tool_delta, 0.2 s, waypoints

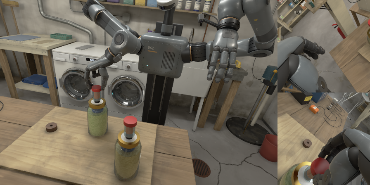R -152 304 607, -2 100 -1, -99 -2 10, 34, tips 17 19 123, 26 70 125, 6 70 125, -14 43 56. L 261 160 503, 0 100 0, 28 0 96, 96, tips 17 13 122, 29 -106 123, 6 -107 125, -18 -107 121. Base. Camera 563, 4 46 89, 100 -9 0

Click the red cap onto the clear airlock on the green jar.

R500500506500500500485t503531491i499483495m500483494r500500500 L500500500 B500500500
